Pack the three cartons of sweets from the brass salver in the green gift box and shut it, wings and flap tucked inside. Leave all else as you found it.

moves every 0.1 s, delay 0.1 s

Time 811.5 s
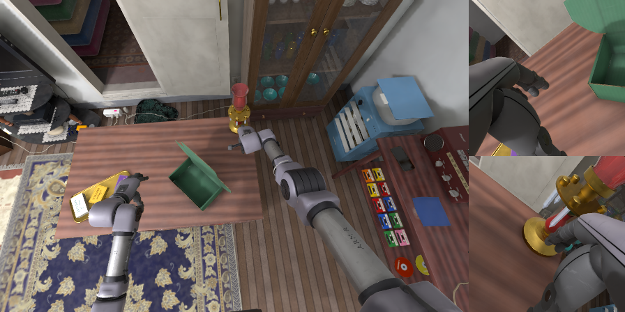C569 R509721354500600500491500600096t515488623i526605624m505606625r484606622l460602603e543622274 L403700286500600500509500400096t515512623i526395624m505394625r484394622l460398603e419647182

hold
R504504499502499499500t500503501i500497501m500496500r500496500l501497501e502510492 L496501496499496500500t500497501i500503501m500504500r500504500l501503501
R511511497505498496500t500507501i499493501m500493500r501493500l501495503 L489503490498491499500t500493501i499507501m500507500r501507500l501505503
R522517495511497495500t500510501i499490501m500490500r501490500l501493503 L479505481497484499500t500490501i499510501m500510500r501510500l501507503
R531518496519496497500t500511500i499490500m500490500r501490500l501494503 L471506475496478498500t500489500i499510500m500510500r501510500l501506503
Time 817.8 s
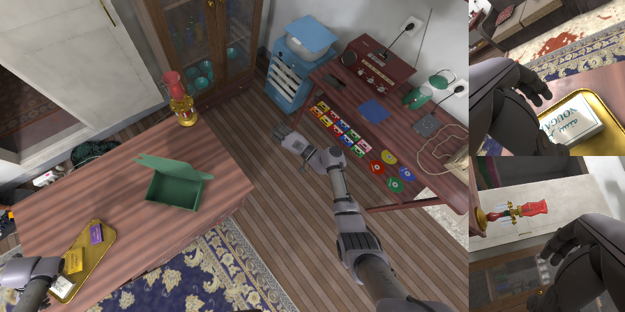C569 R553685346469550581418443504049t515514624i523579625m505579625r486579622l465580609e589642234 L327713196500600500548500588062t515492625i524415626m505415625r486414622l464415609e389617172

L499504498
L499509497500499500500
L500513498
L500514499
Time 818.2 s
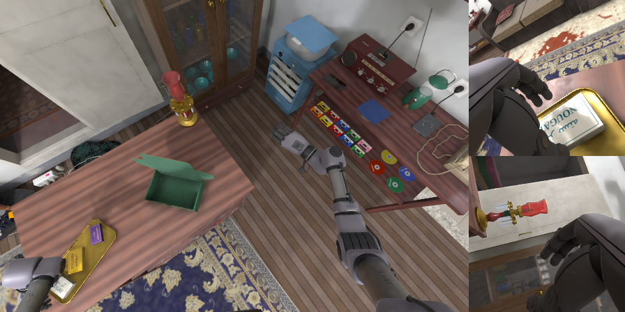C569 R553685346469550581418443504049t515514624i523579625m505579625r486579622l465580609e588642234 L327715195500600500548500588062t515492625i524415626m505415625r486414622l464415609e390619173

L500514500
L500513500
L500511500
L500509500
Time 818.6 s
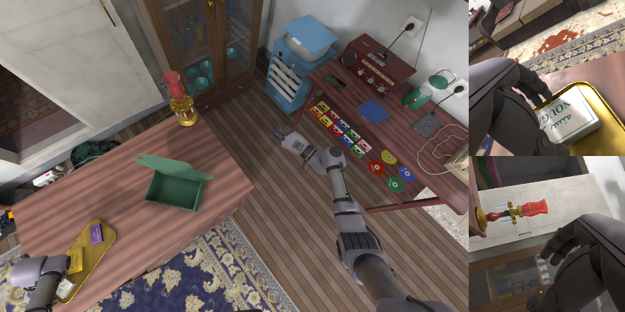C569 R553685346469550581418443504049t515514624i523579625m505579625r486579622l465580609e588642234 L327720195500600500547500588062t515492625i524415626m505415625r486414622l464415609e394624178

L500507500
L500505500
hold
hold
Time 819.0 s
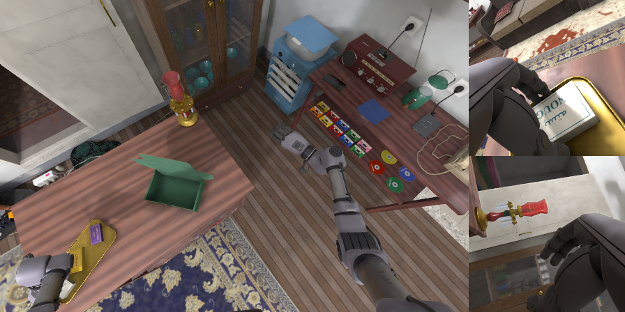C569 R553685346469550581418443504049t515514624i523579625m505579625r486579622l465580609e588642234 L327724195500600500547500588062t515492625i524415626m505415625r486414622l464415609e396627181

hold
Lt500497500i500502500m500504500r500503500l501505500
Lt500496500i500504500m500505500r500505500l501506500
Lt500496500i500504500m500505500r500505500l501506500
Lt500496500i500504500m500505500r500505500l501506500
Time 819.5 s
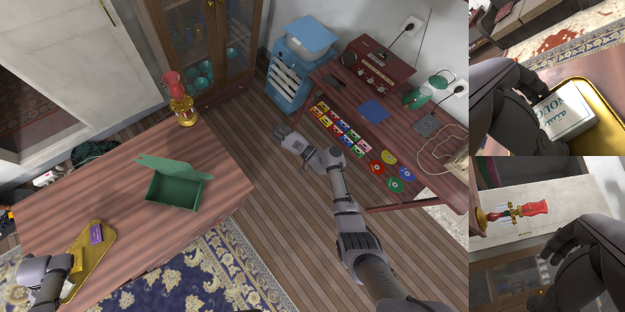C569 R553685346469550581418443504049t515514624i523579625m505579625r486579622l465580609e588642234 L327724195500600500547500588056t515489625i524417626m505419625r486418622l465420609e396627181

Lt500501500i500504500m500502500r500505500l501506500
Li500505500m500499500r500505500l501506500
Li500505500m500499500r500499500l501506500
Lt500498500i500501500m500501500r500501500l500501500
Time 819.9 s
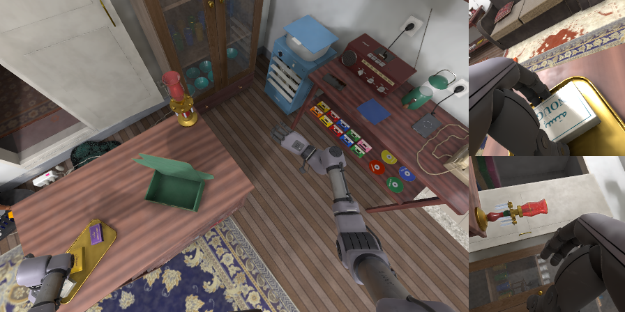C569 R553685346469550581418443504049t515514624i523579625m505579625r486579622l465580609e588642234 L327724195500600500547500588055t515491625i523422626m505420625r487423622l466427609e396627181

Lt500492500i500501500m500503500l500498500
Lt500489499i500502499
Lt500491499i500503499l500499500
Li500505499m500503499l500502500
Lr500502499
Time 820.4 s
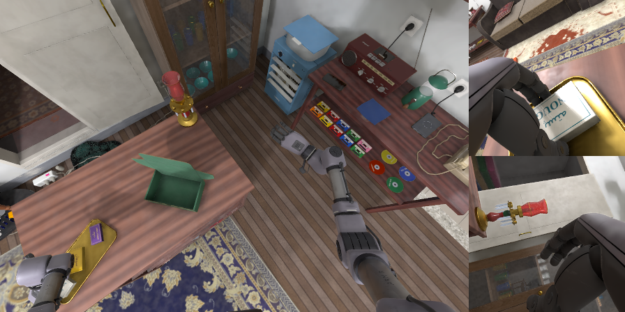C569 R553685346469550581418443504049t515514624i523579625m505579625r486579622l465580609e588642234 L327724195500600500547500588052t516489624i523422625m505422625r486422622l466426609e396627181

hold
Lt500492500
L500495500
L500485500
L503476505499505500500
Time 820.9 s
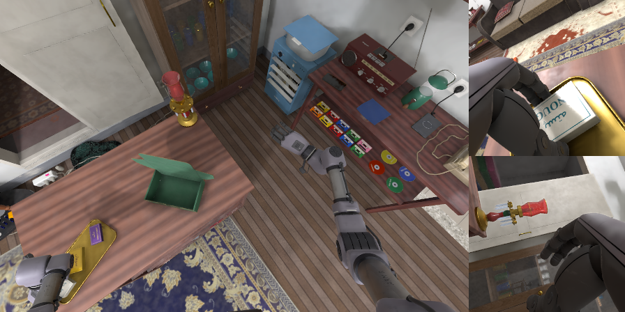C569 R553685346469550581418443504049t515514624i523579625m505579625r486579622l465580609e588642234 L327722195500600500547500588052t515489624i523422625m505422625r487423621l466427609e395627180

L511471516499514500500
L523474528499523499500
L533479537499530498500
L538485541499534498500
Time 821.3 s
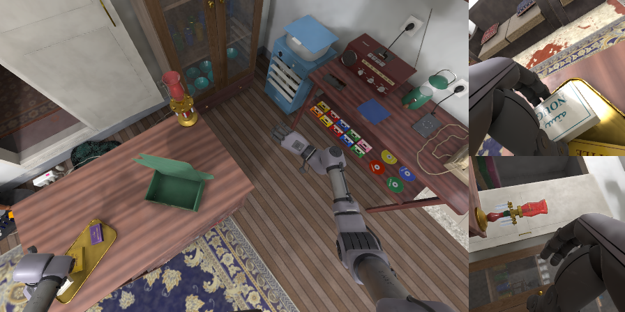C569 R553685346469550581418443504049t515514624i523579625m505579625r486579622l465580609e588642234 L333711203500600499566501575052t515489625i523422625m505422625r487423621l466427609e391618169

L541488543500536498500
L542490542501536497500
L542490543501535497500
L544490544501536498500
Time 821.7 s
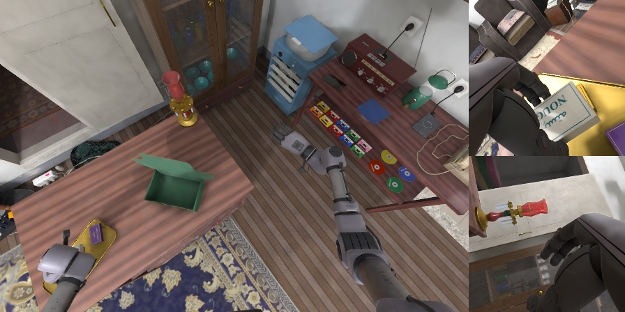C569 R553685346469550581418443504049t515514624i523579625m505579625r486579622l465580609e588642234 L350706221502600497595499532052t515489625i523422625m505422625r487423621l466427609e394617162

L544491543501535498500
L545492541501534498500
L544492541501534499500
L545492540501533499500
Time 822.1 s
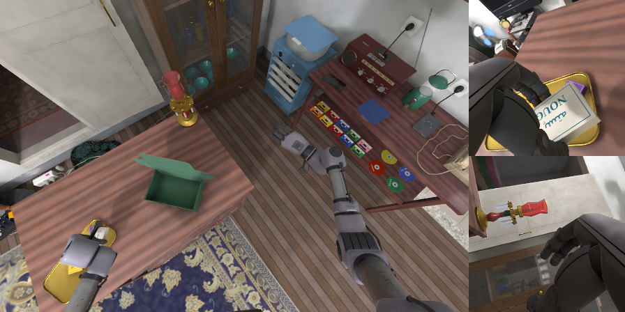C569 R553685346469550581418443504049t515514624i523579625m505579625r486579622l465580609e588642234 L369702239503600497598496482052t515489625i523422625m505422625r487423621l466427609e403624159

L546492540501533498500
L547493540501534498500
L547494540501534499500
L548495539501534499500
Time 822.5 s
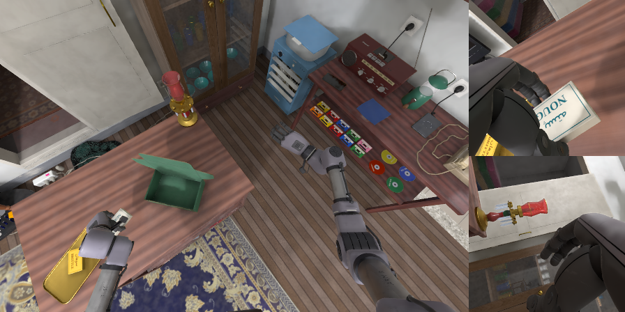C569 R553685346469550581418443504049t515514624i523579625m505579625r486579622l465580609e588642234 L388699255502600496579496438052t515489625i523422625m505422625r487423621l466427609e415633161

L549496538501533499500
L547498536501533500500
L548500536502534500500
L547502535502533499500
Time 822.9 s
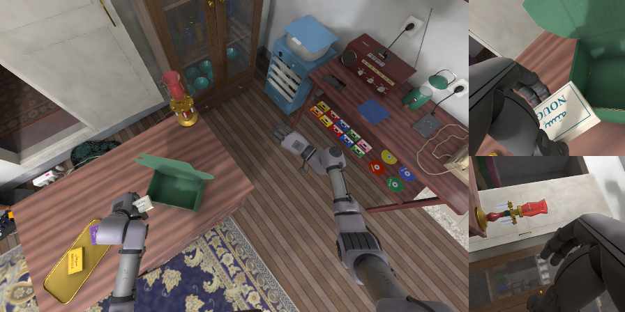C569 R553685346469550581418443504049t515514624i523579625m505579625r486579622l465580609e588642234 L408698271500600496540497409052t515489625i523422625m505422625r487423621l466427609e430642169

L543505531501530499500
L538508527501527499500
L533509522501524499500m500502500l499500500
L527508517501519499500l499500500
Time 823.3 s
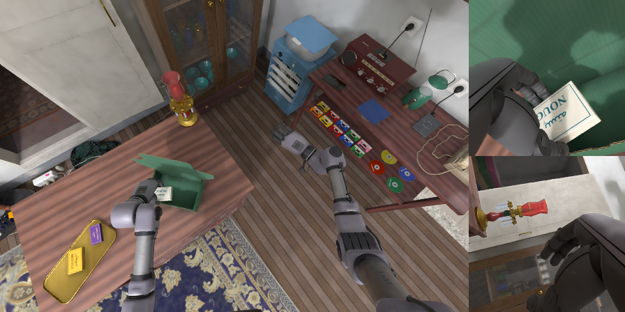C569 R553685346469550581418443504049t515514624i523579625m505579625r486579622l465580609e588642234 L426700284499600499499499400052t515489625i523422625m505422625r487423621l466427609e442648181

L521507513501515499500l499501500
L514505508501510500500r500500501l499501500
L506502504l499501500
hold
